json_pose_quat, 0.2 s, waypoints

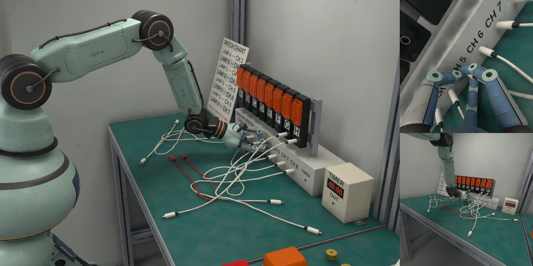R 688 52 39, 84 -32 -43, -49 -12 -87, 7, tips 0 -7 140, 9 -9 143, 6 14 139. Base. Camera 23 -1136 681, 32 86 -40, 94 -35 -2
{"arm": {"position": [0.688, 0.052, 0.039], "rotation": [0.236, -0.574, 0.620, -0.479], "gripper": 0.007, "thumb": [0.000, -0.007, 0.140], "index": [0.009, -0.009, 0.143], "middle": [0.006, 0.014, 0.139]}, "base": [0.000, 0.000, 0.000]}

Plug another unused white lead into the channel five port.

{"arm": {"position": [0.685, 0.050, 0.036], "rotation": [0.235, -0.575, 0.621, -0.478], "gripper": 0.018, "thumb": [0.000, 0.006, 0.133], "index": [-0.021, -0.016, 0.121], "middle": [0.018, -0.006, 0.125]}}
